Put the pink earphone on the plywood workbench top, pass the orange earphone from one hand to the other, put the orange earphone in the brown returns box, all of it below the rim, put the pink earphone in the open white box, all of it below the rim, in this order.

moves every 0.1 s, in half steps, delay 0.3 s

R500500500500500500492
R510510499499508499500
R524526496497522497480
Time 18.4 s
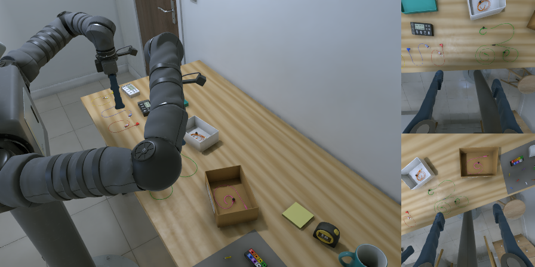C540 R475651434500600500532500405124e475604352 L417662498500600500532500405124e366613562

R542546491497540494500
R558562487497556494479
R566572484496566493500
R569574484494572492488
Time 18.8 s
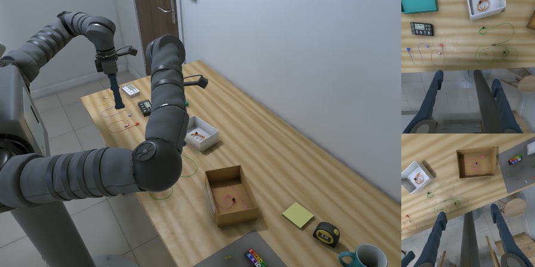C540 R477654433501600499525499403105e476604352 L417662498500600500532500405124e366613562

R569574484496572490500
R568572486494572489488
R566570484496572490500e507548510
R565570486496572490488e507550516
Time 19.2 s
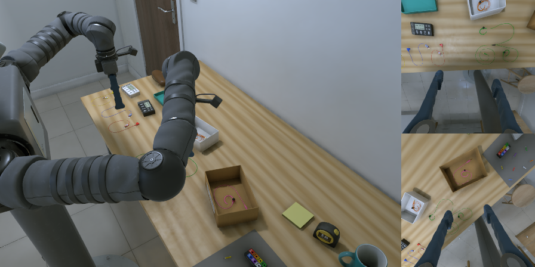C540 R488666431504600495486496401080e477611352 L417662498500600500532500405124e366613562

R565572486496572490500e506550517
R565572486494572489488e504546521
R565572486493572490500e504546524
R566572484493572490487
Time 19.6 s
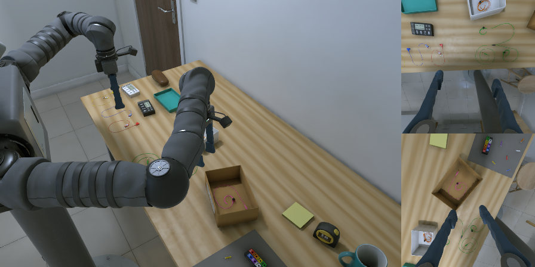C540 R500678429506599490446495416058e478618353 L417662498500600500532500405124e366613562

R568574483496572490500
R568574486496570490493
R562568486496562490500
R552556490496550493500
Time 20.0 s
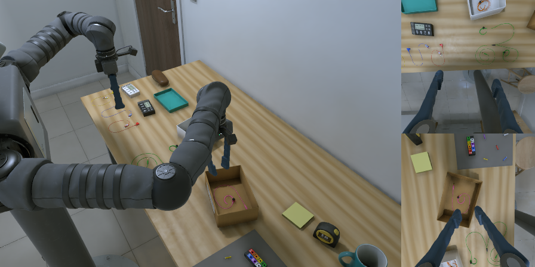C540 R511690426505599484416496446034e479626358 L417662498500600500532500405124e366613562

R535538493497534494500
R518522496499518496500
hold
R503502500
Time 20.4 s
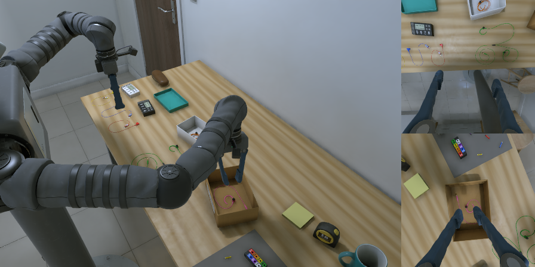C540 R521701424503598480402498479027e479633363 L417662498500600500532500405124e366613562

hold
hold
R501518501
R501540501
R501566501
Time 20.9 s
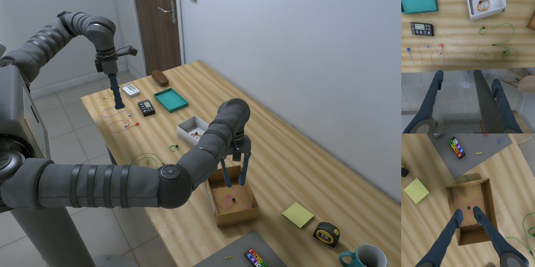C540 R522703424503598479401500484027e478635365 L417662498500600500532500405124e366613562

R503580503
R501578501
R501568501
R503556500
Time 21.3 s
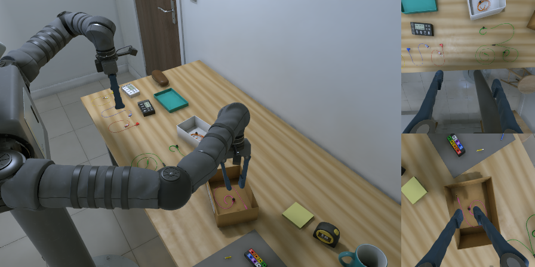C540 R523707424503598479401500484027e478638366 L417662498500600500532500405124e366613562

R501550501
R500544500
R500540500
R500526500
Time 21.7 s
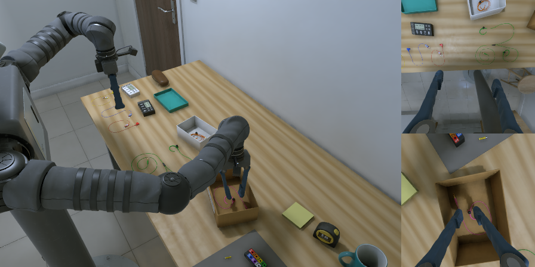C540 R523720424503598479401500484027e477645368 L417662498500600500532500405124e366613562

R500514500
hold
R499504499500500500473
hold
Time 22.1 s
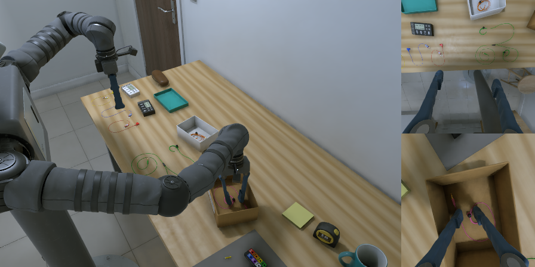C540 R523727424503598479401500484027e476648369 L417662498500600500532500405124e366613562

hold
hold
hold
R500502500
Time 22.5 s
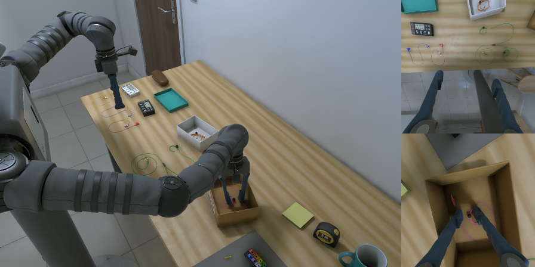C540 R523727424504598479401500484027e476648369 L417662498500600500532500405124e366613562

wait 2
R500478500500496500500 L520510506501500499494
R500452500500490500500 L540522511500500497482
R503418500500482500500 L568538520501498496500
R503396500500474500500 L589548527501498493469
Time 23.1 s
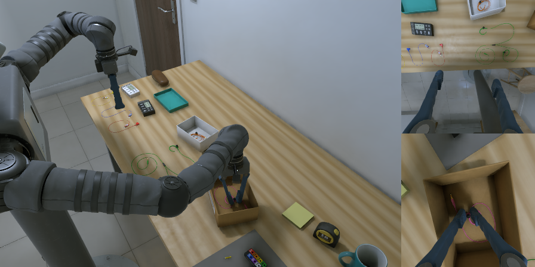C540 R523728424503598479401500484010e476649369 L417662498500600500532500405124e366613562

R506380497499460499500 L602556531503498492500
R507370493497448500500e508420469 L610560534504498490475
R507364493496438499500 L613562534506498489500
R510364490496432499500 L613562534506498489487
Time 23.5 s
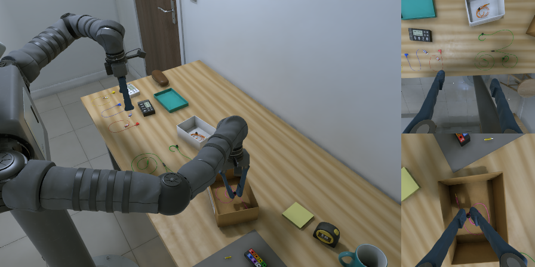C540 R523719424505598480403501477010e478642366 L425666500501600500533500405117e369615561

R511366492494426497500 L613562534503498489500
R511368492494424497500 L613562534503498489487
R511368492496424496500 L615562535504498487500e549540473
R510366493496426496500 L615562535506498489487e551542469
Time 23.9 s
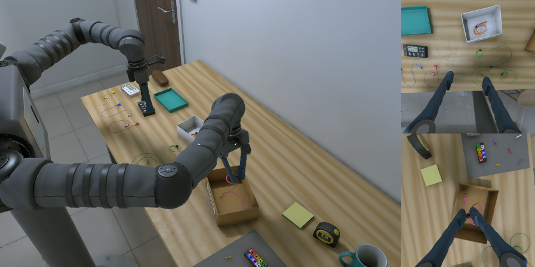C540 R525697423513597482414501449010e479627360 L443676506506600502534500406075e377620558

R510362493496428496500 L615562535506498489500
R508358494496432496500e482426473 L615562532503500489488
R504360496497442497500e480430480 L612560532503500489500
R494364497497450497500e479432484 L603556530503498489494
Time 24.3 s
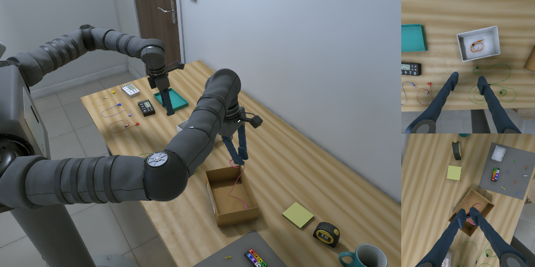C540 R527671422523596488449501414010e477613353 L464688512511599504535500406044e386626553

R482370501497460497500 L585546525504498490500
R470378501499468499500 L565534520
R455398503499476499500 L540520511503500494500
R442422501500482500500
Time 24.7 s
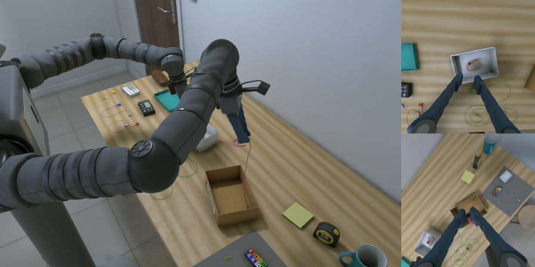C540 R527648421529596496483501401010e474601349 L483698518516599506536500407027e395632546

R428452501
R417478502
R404494503
R391498504500498503500
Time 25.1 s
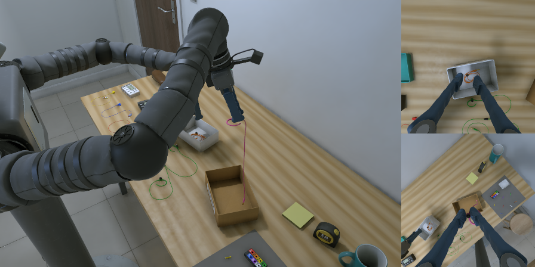C540 R521629421530595500500500400010e470590347 L491703520518598507536500407027e400634542

R377500504e494496483
R371500504499500504500e494498489
R373502503
R377502504
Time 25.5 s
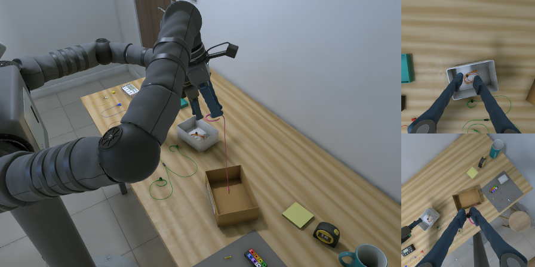C540 R508627422531595501502500400010e468588343 L491703521519598507536500407027e400635542

R387502503500500506500
R400500502
R414500502
R426500503
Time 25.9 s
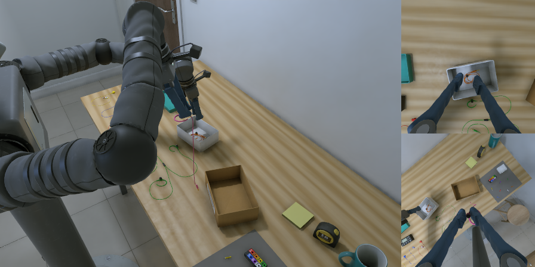C540 R486627422530595501502500400010e467587341 L491703521519598507536500407027e400635542

R441500503
R452500503
R467500501
R479500501
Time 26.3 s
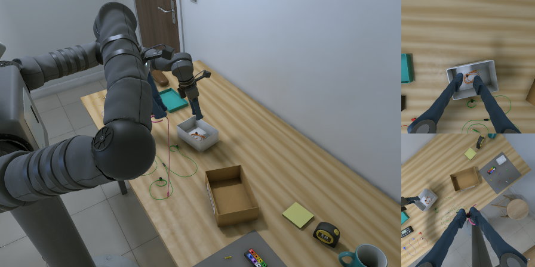C540 R470627422529596501502500400010e466585343 L491703520519598507536500407027e400635542

R489500500
hold
hold
hold
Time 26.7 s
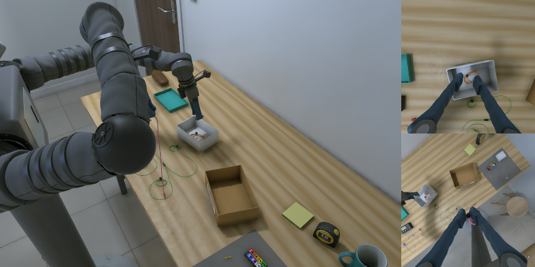C540 R462627423528596501502500400010e466584345 L491703521519598508536500407027e400635542

hold
hold
hold
hold
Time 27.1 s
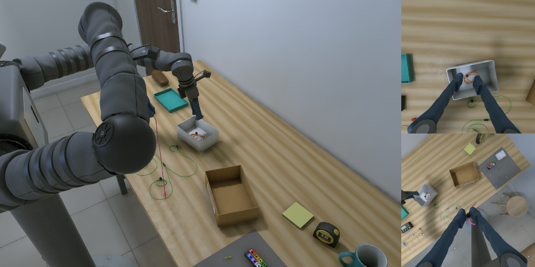C540 R461627423528596501502500400010e466584345 L491703520519598508536500407027e400634542

hold
hold
hold
hold
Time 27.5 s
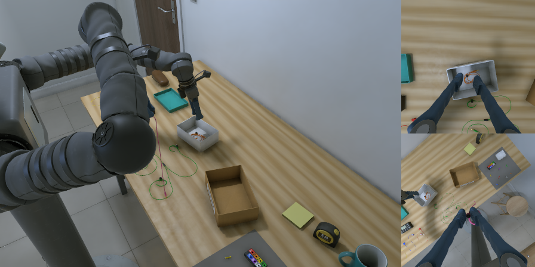C540 R461627423528596501502500400010e466584345 L491703521519598508536500407027e400635542

hold
hold
hold
hold
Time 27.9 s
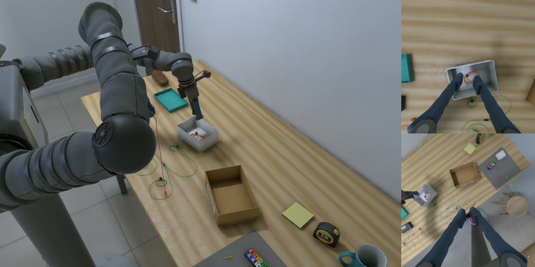C540 R461627423528596501502500400010e466584345 L491703521519598508536500407027e400635542

hold
R500504500
R500524500500500503500
R500548500e518538501
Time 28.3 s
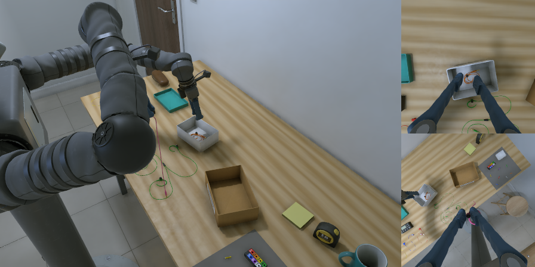C540 R461627423528596501502500400010e466584345 L491703521519598508536500407027e400635542

R500576500499500504500
R500594497500500506500
R504604490
R510604482501500504500
